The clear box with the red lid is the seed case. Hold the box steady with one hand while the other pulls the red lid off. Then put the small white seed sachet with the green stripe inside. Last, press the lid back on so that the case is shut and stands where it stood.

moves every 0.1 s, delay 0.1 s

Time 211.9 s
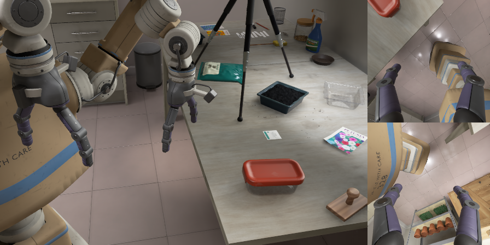C534 R449585361500600500587500451116t500432647i500565648e386532345 L504618418499600500453499412125t500571646i500430647e487541471

R498499500499552500500 L543519508500489499500
R498499500499551500500 L543519508500489498500
R498498500500547499500 L544520508500488498500
R498498500500538499500 L544519507500488498500
R497501499501526501500 L544519507500488498500
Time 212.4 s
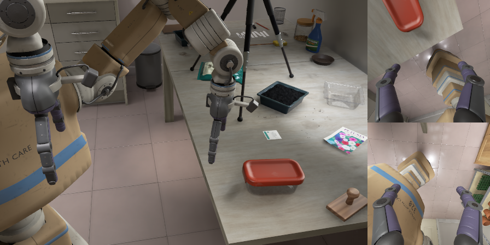C534 R449585361500600500513500401121t500431646i500569646e383530347 L529629422499600500473499404126t500572646i500429647e495547466

R496505498504513503500 L544519507500489498500e520518482
R494509496508506506500 L545520508500488499500e521521479
R493513495511505508500 L543519507500488499500e519521476
R492515495513507509500 L541517506500489498500
R492516498513507510500 L538516506500490498500
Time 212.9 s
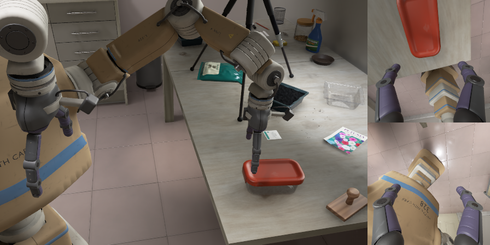C534 R447590359491599514489513401121t500431646i500569646e384531340 L553641426499600500495500400126t500572646i500429647e505556455

R493516501513507510500 L528511505500493498500
R494519505513507510500 L517507503500496499500
R495520507513507510500 L508502501500498499500
R497520508513508510500 L503500500
R498518508513508510500 L500499500499499499500
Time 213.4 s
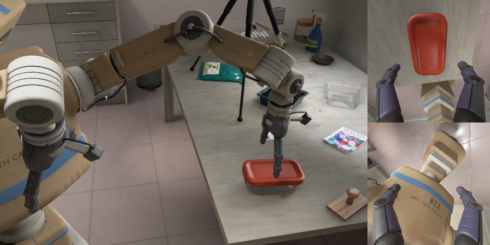C534 R444600362476589540472533410121t500431646i500569646e391539324 L565646428500600501504501400126t500572646i500429647e510564445

R498517508513507509500
R498515507512507508500
R499511505509506506500
R498506503506503503500
hold
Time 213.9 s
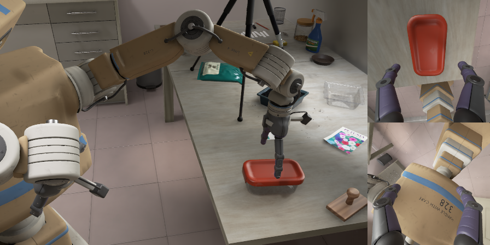C534 R444608366470574560455545422121t500431646i500569646e397550312 L565646428500600500505500400126t500572646i500429647e510564446

hold
hold
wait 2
R497498500 L497497500
L496497500
hold
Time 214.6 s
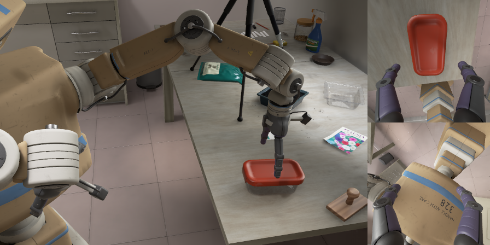C534 R444608366470573561455546423121t500431646i500569646e397551310 L565646428500600500505500400126t500572646i500429647e510564446

L498498500
hold
Lt500497500i500503500
R499502501503502502500 L499503500t500493500i500505500
R500506503506504504500 L501509501
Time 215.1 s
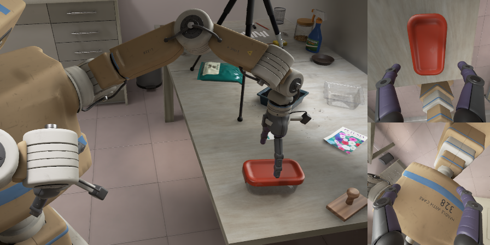C534 R444608366470573561455546423121t500431646i500569646e397551310 L565646428500600500505500400123t500570646i500431647e510563446

R502510505509506506500 L504516501i500504500
R503513507512509508500 L505521501501500500500t500498500i500504500
R504515507514510508500 L503521501i500504500
R505515506515510508500 L500518500t500503500i500504500
R505514506514511508500 L498514501i500504500
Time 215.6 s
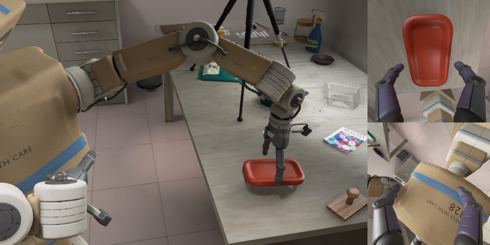C534 R447615370472554579438553442121t500431646i500569646e400564301 L567657429500600501505501400109t500564646i500438647e513570444

R505513506514511507500 L498511501i500504500
R507513506514511507500 L498506501i500504500
R508514505513512507500 Li500504500
R509513505513513506500 Li500504500
R509513505513513506500e496534491 Li500504500
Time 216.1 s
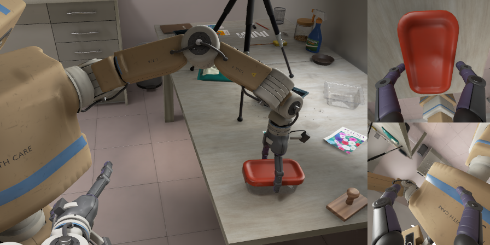C534 R451622373484528595421554471121t500431646i500569646e401585292 L567661429500600501505501400107t500567646i500443647e514573445

R510513504512513506500e495534494 Li500504500
R512514504512514506500e494535495 Li500504500
R513514503511515506500e492535496 Lt500495500i500502500
R513514502510515506500e492535498 Lt500485502i500516501
R514514502510515506500e493533501 Lt500474502i500533497
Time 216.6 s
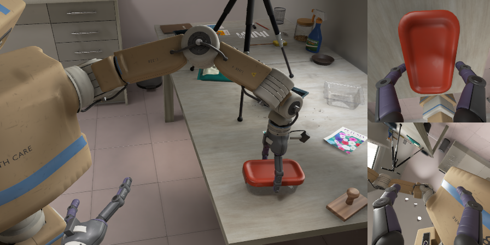C534 R459629376508506600412547504121t500431646i500569646e397603288 L567661429500600501505501400101t500565646i500447647e514572445

R515515502510515506500 Lt500465499i500548490
R516515502509516506500
R517516502508517507500 Lt500464497i500549487
R517517502507517508500 L498494500
R518516501506517507500 L498489500
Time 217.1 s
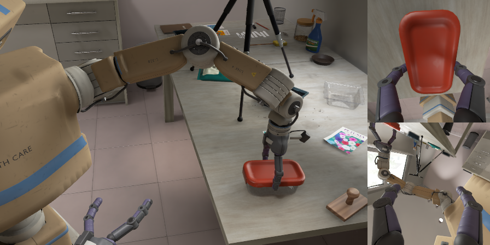C534 R469637377534493594412534534121t500431646i500569646e393620289 L567661429500600500505500400090t500558647i500451647e514572445

R519517501505517508500 L498487500
R519518500504517508500 L498487500
R519518500503517509500 L498490501
R520519500503517510500
R519520501502516510500
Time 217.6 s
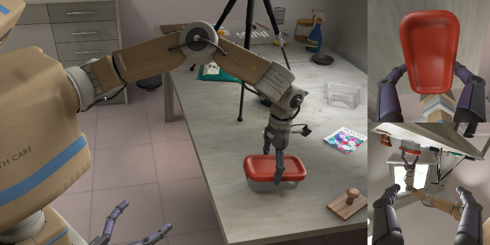C534 R482649376565493576425515565121t500431646i500569646e390632295 L567656429500600500505500400090t500557646i500450647e513570445

R519522501501516510500
R519521502501516511500
R519520504501516511500
R523514509500511507500
R528508515
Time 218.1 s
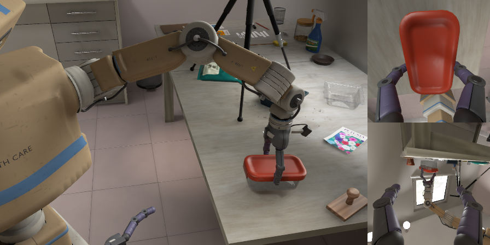C534 R494661377584506555445500584121t500431646i500569646e392640304 L567656429500600501505501400090t500557646i500450647e513570445

R525502515
R516499511
R507498506
hold
R499498500
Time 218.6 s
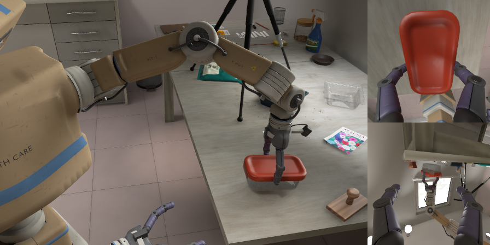C534 R504663383585507553447500585121t500431646i500569646e399641315 L567656429500600501505501400090t500557646i500450647e513570445

L498498500
Rt500504500i500496500
Rt500506500i500494500 L494498497500499500500
L489497493500497500500
Ri500495500 L480496486500494500500
Rt500502500 L470495479500491499500e498494510
L463494475500489499500
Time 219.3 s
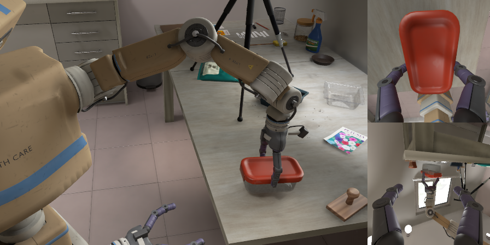C534 R504663383585507553447500585110t500436646i500563647e400641315 L565656427500600501508501400090t500557646i500450647e512568446

Rt500502500 L459494471500487500500
Rt500502501i500493501 L458494470500486500500
Rt500501500i500499500 L458494469500486500500
Rt500503500i500493501 L458494470500486500500
Rt500500499i500502499 L458495470500486500500
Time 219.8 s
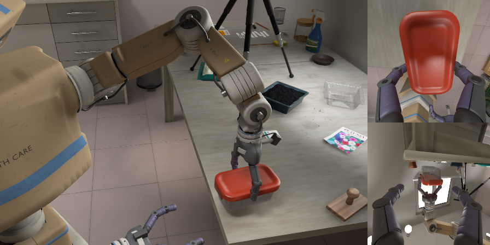C534 R504663383585507553447500585102t500439647i500558647e400641315 L542654410502600501533500406090t500557646i500450647e510563450

Ri500502500 L458495470500487501500e500499483
L457496470500488501500
L456498471500492501500
Ri500501500 L458500474
L465500479
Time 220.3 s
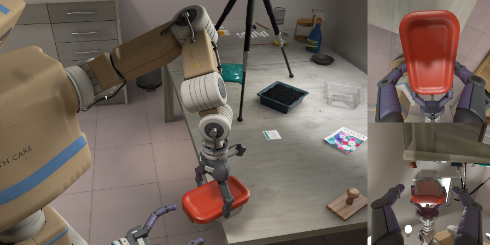C534 R504663383585507553447500585103t500439646i500559647e400641316 L522652395502600502552501415090t500557646i500450647e509561442

L472499483e500505482
L479499487500500500500e503510487
Re503496499 L486499492e504511491
L492498496e503508495
L496498498e502505497
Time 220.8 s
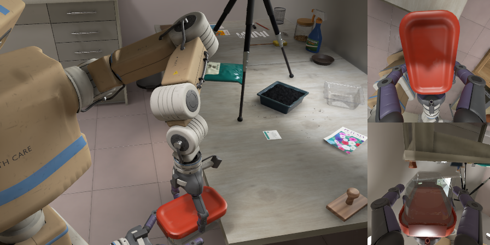C534 R504663383585507553447500585104t500439646i500560647e400640315 L506653385502600502553501415090t500557646i500450647e509563434

L497498499
hold
hold
hold
hold
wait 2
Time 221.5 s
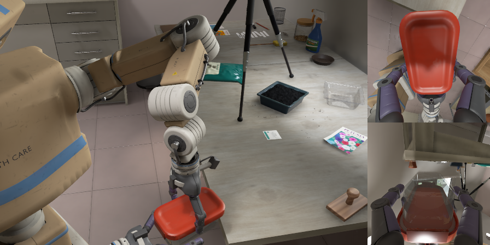C534 R504663383585507553447500585104t500439646i500560647e400640315 L505653384501600502553501415090t500557646i500450647e509564433

L500499500
hold
L499498501
hold
L498498500
Rt500504500i500497500
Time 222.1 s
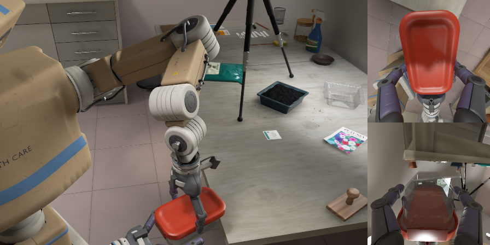C534 R504663383585507553447500585104t500439646i500560647e400640315 L505653385501600502553501415090t500557646i500450647e509564433

Rt500506500i500496500
Rt500505500i500496500
Rt500503500i500496500
Ri500496500
Rt500502500i500496500
Rt500502500i500495500
Rt500503500i500495500
Rt500503500i500495500
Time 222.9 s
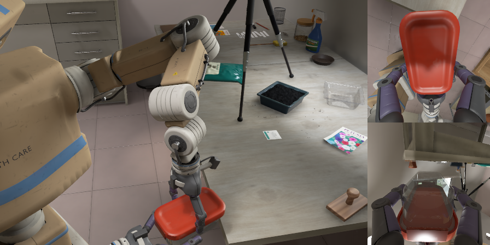C534 R504663383585507553447500585089t500446646i500552647e400640315 L505653384501600502553501415090t500557646i500450647e509564433

Rt500503500i500495500
Rt500503500i500495500
Rt500503500i500495500
Rt500503500i500495500
Rt500498500i500495500
Rt500501500i500497500
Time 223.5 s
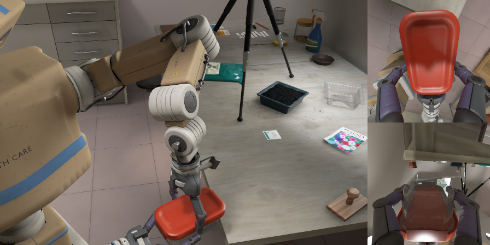C534 R504663383585507553447500585076t500452646i500544647e400640315 L505653384501600502553501415090t500558646i500450647e509564433

Rt500510500i500483498
Rt500523498i500467493
Rt500532494i500454485
hold
Rt500534492i500452483 L498496501
L499493501
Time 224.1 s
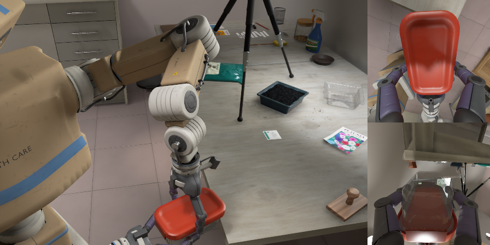C534 R504663383585507553447500585069t500455646i500541646e400640315 L505653384501600502553501415090t500558646i500451647e509564433

Rt500533493 L499490500
L499488500
L498489500
L499490500
L499488500
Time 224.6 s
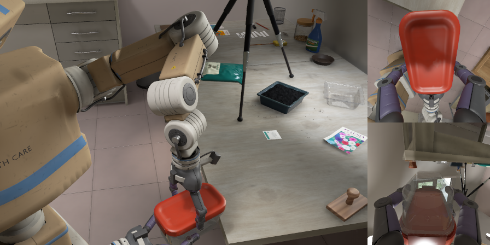C534 R504663383585507553447500585069t500456646i500541646e400640315 L505649384501600502553501415090t500558646i500450647e508562434

L498487500
L498487500
L499487500e499498500
L499491500
hold
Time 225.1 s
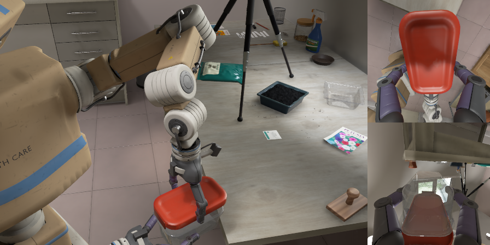C534 R504663383585507553447500585069t500456646i500541646e400640315 L505643384502600502553501415090t500558646i500450647e507559435

hold
L504499504500501500500
L510499509500502500500e499496507
L520499517500504500500e499495514
L529499523500507500500e498495518
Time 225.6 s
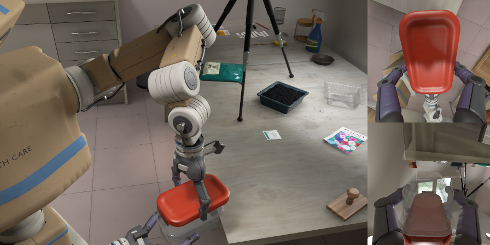C534 R504663383585507553447500585069t500456646i500541646e400640315 L507643386501600502552501415090t500558646i500450647e507558437

L536500527500508500500e500498520
L539499529500509500500e502503519
L540499531500509499500
L540501532500509499500
L540504531500509499500
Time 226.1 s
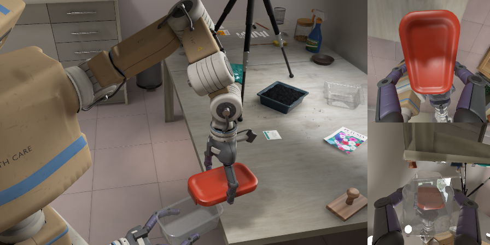C534 R504663383585507553447500585069t500456646i500541646e400640315 L528643401500600501538501408090t500558646i500450647e507558449

L539508529500510499500
L536516527501510499500
L534524526501509499500
L533529525500509499500
L532531525500509499500
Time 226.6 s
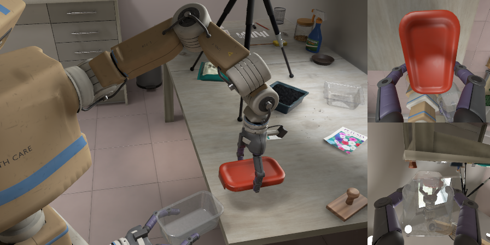C534 R504663383585507553447500585069t500456646i500541646e400640315 L547649415500600501523501403090t500557646i500450647e510563451

L530530524500509499500
L526527520500508499500
L519522515500506499500
L512517509500504499500
L505512504
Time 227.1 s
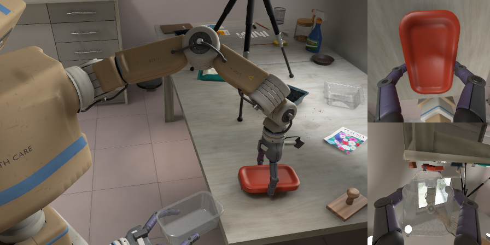C534 R504663383585507553447500585069t500456646i500541646e400640315 L565667429500600501507501400090t500557646i500450647e514575447

L501508501
L499504500
hold
hold
L498499500t500471499i500544490
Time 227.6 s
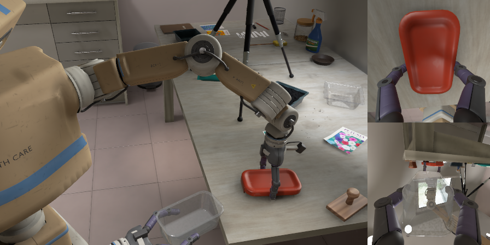C534 R504663383585507553447500585069t500456646i500541646e400640315 L567671430501600501505501400091t500558646i500450647e515578446

Lt500478500i500535496
Lt500492503i500516503
Lt500507502i500496503
Lt500516500i500478500
Lt500513499
Li500481497
Lt500504499
Lt500504499
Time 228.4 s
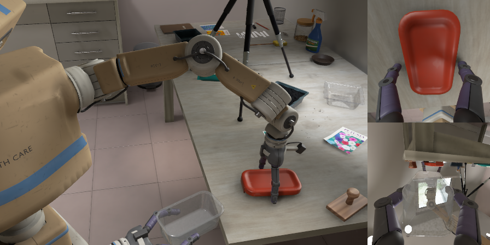C534 R504663383585507553447500585069t500456646i500541646e400640315 L567672430501600501505501400126t500572647i500429648e515579446

L498497500t500496500i500505499
L498492500t500487500i500512500
L498485500t500488500
L496474501500500499500t500490499i500511499e497490504
L495467505500500497500t500493499i500510499
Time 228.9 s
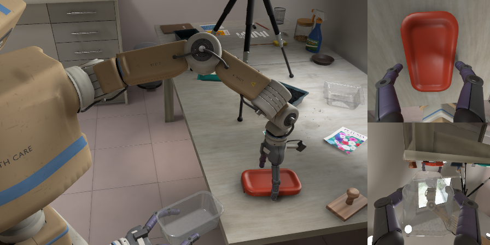C534 R504663383585507553447500585069t500456646i500541646e400640315 L567670430501600501505501400115t500566647i500435647e515577446

L500474521500499495500i500511500
L507487537501499493500t500495500i500512500
L511495546501498492500t500494500i500513497
L512498547501498492500t500492500i500512494
L512498547501499492500t500492500i500507495
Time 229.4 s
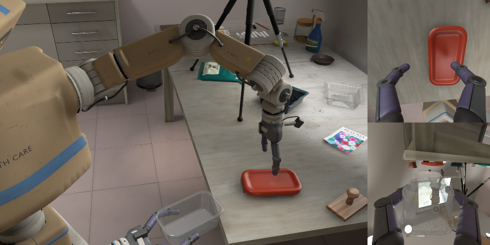C534 R504663383585507553447500585069t500456646i500541646e400640315 L570659444511599501507501400085t500555646i500453646e511571460

L513498547501499492500t500492500i500505494
L513498548501498492500t500492496
L512498546501498492500t500492493
L512499546501498492500t500496497i500504498e495514521
L511500544501498492500t500493503i500513497
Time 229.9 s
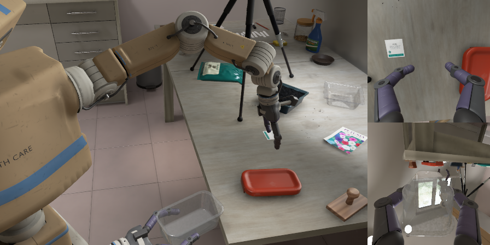C534 R504663383585507553447500585069t500456646i500541646e400640315 L578659467524597502510500400064t500543644i500463639e507574475

L509504539501499493500t500498498i500499500
L507509532501499494500t500496499i500503500
L506513526501499494500t500493496i500506499
L504515522501499494500t500501497i500496500
L502512516501499496500i500494501
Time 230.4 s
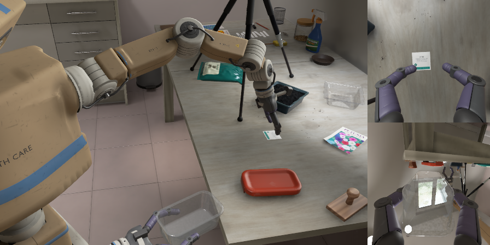C534 R504663383585507553447500585069t500456646i500541646e400640315 L585664489536593504512500401050t500535641i500468637e505581484

L500507509501499497500t500505498
L499502504
L498500502500500499500
hold
L497498500
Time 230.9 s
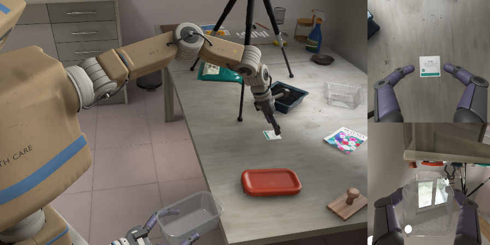C534 R504663383585507553447500585069t500456646i500541646e400640315 L586668494540591506513500401058t500538638i500463638e505585485

hold
hold
hold
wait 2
L496496499
hold
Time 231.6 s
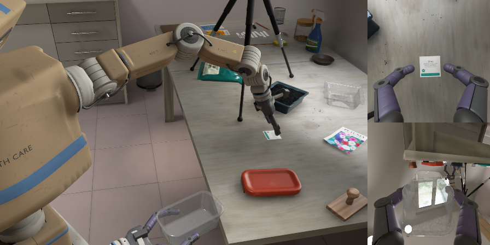C534 R504663383585507553447500585069t500456646i500541646e400640315 L586669494540591505513500401059t500538638i500463638e504585486

hold
hold
L497501500
L497505500
L498509499
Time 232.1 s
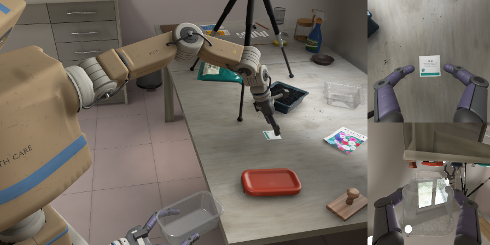C534 R504663383585507553447500585069t500456646i500541646e400640315 L586669494540591506513500401059t500538638i500463638e504585486

L498510499
L497508500
L497506500
L497504500
L497503500
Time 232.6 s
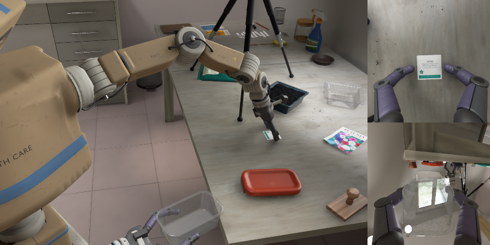C534 R504663383585507553447500585069t500456646i500541646e400640315 L586675494540591505513500401059t500538637i500463638e505588485

L497504500
hold
hold
L498503501t500499499i500506494
Lt500495493
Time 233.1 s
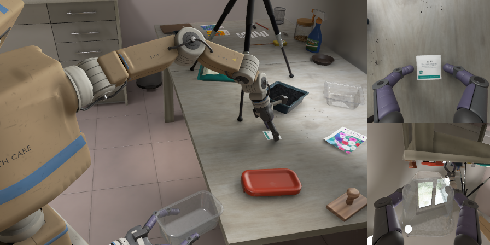C534 R504663383585507553447500585069t500456646i500541646e400640315 L586675494541591505513500401059t500537637i500462637e506588484

L499503501i500506494
L498502502i500505497
R498498500500500500500 L498500501i500504499
Li500505500
L497498500t500498500i500505500
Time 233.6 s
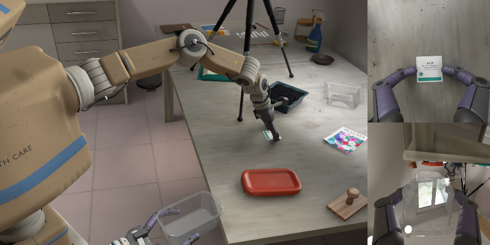C534 R504663383585507553447500585069t500456646i500541646e400640315 L587677494540591505513500401046t500532630i500470630e506589483

Lt500500502i500501500
L497495500t500499502i500503499
L497493500t500497501i500505498
L498490500
L497488500t500496498i500506498
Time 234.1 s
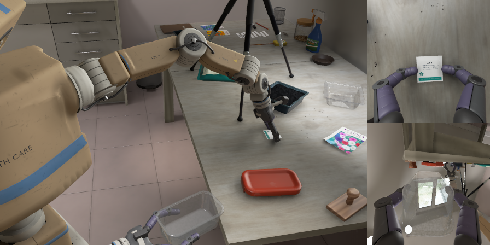C534 R504663383585507553447500585069t500456646i500541646e400640315 L587675494540591505513500401045t500533632i500471630e506588484

L497487499i500505499
L497489500
L497492500
hold
hold
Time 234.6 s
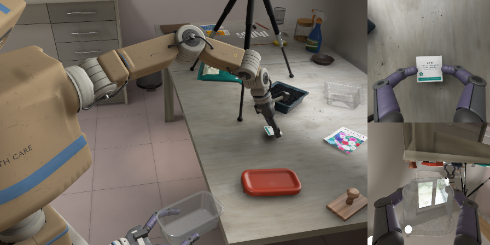C534 R504663383585507553447500585069t500456646i500541646e400640315 L587671494540591505513500401045t500533631i500471631e505586484

hold
L496492497500502500500
L493485493500504500500
L488475486500506500500e490495513
L482469479500509500500e486492517
L477472471500511501500e484485515
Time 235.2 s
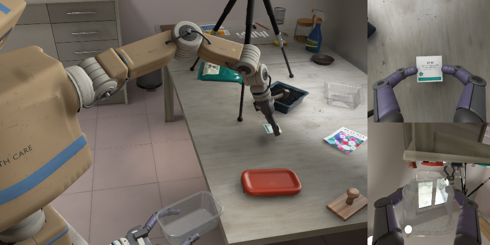C534 R504663383585507553447500585069t500456646i500541646e400640315 L585666491540591503508500400045t500533631i500471631e503584488

L472480466500511501500e485479511
L468486462500512501500e485479509
L466489460500512501500e488483506
L466490458500512501500e490488505
L467489458499513501500
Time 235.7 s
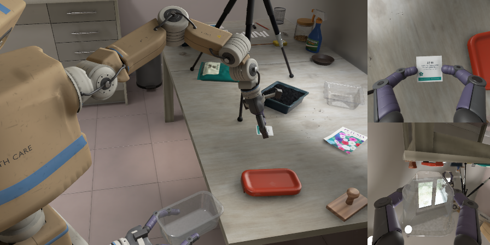C534 R504663383585507553447500585069t500456646i500541646e400640315 L571656472540592495486500401045t500533631i500471631e494575495

L468489458499513502500
L467489456500513502500
L467490456500512501500
L468490457499512501500
L468490458499513501500
